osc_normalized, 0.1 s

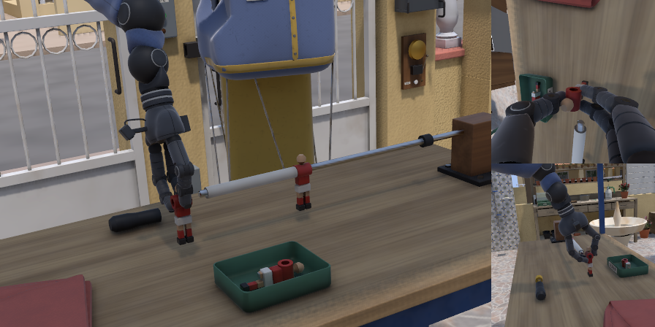R 1037 -338 922, 37 14 -92, -86 -32 -39, 20, tips 0 -22 176, 15 21 178, -15 20 178. Camera 2247 -329 1378, -95 9 -31, 12 99 -7

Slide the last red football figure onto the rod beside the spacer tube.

[-0.038, 0.017, 0.001, 0.000, 0.000, -0.001, 0.93, 0.000, 0.000, 0.000, 0.000, 0.000, 0.000, 0.000, 0.000, 0.000]
